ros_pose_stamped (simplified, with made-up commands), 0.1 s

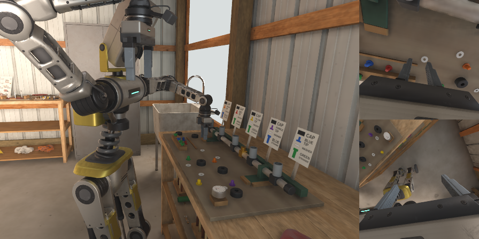R 256 -312 468, 0 0 -100, 0 -100 0, 110. L 360 401 92, 0 1 -100, 42 -91 0, 36. Base. Camera 482 -897 499, -19 95 -23, 98 21 2
right_pose: {position: {x: 0.2556, y: -0.3120, z: 0.4676}, orientation: {x: -1.000, y: -0.001, z: 0.001, w: 0.001}}
right_gripper: {position: 0.1100}
left_pose: {position: {x: 0.3600, y: 0.4010, z: 0.0918}, orientation: {x: -0.976, y: -0.217, z: -0.001, w: 0.003}}
left_gripper: {position: 0.0357}
base: {forward: 0.0000, left: 0.0000, turn_left: 0.000}

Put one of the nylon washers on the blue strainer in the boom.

right_pose: {position: {x: 0.2560, y: -0.3118, z: 0.4674}, orientation: {x: -1.000, y: 0.000, z: 0.001, w: 0.001}}
left_pose: {position: {x: 0.3584, y: 0.3777, z: 0.0588}, orientation: {x: -0.976, y: -0.217, z: -0.001, w: 0.000}}
base: {forward: -0.0003, left: 0.0000, turn_left: 0.000}
